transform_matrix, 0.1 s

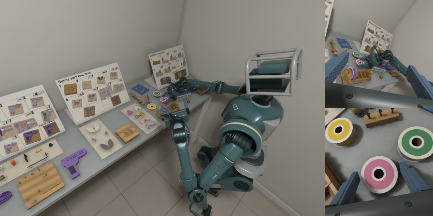R 606 -126 25, 45 42 -79, 68 -73 0, 77. L 400 202 302, 57 -82 -7, -74 -55 39, 110. Base. Camera 157 850 894, 32 -67 -67, -85 -51 11
right matrix: 0.578 0.682 0.449 0.606 0.535 -0.732 0.422 -0.126 0.616 -0.004 -0.788 0.025; gripper: 0.077
left matrix: 0.360 -0.737 0.572 0.400 0.173 -0.550 -0.817 0.202 0.917 0.393 -0.070 0.302; gripper: 0.110
base: 0.000 0.000 0.000

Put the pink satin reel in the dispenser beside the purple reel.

right matrix: 0.577 0.681 0.450 0.606 0.535 -0.732 0.422 -0.126 0.616 -0.003 -0.787 0.019
